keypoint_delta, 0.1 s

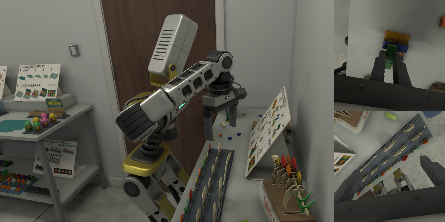R 134 353 759, 0 100 0, -74 0 -68, 110. L 319 611 1525, 0 100 0, 96 0 -28, 15. Base. Camera 651, -3 34 94, 100 10 0

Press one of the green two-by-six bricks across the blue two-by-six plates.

R500500500 L500506501487499503514499495 B500500500
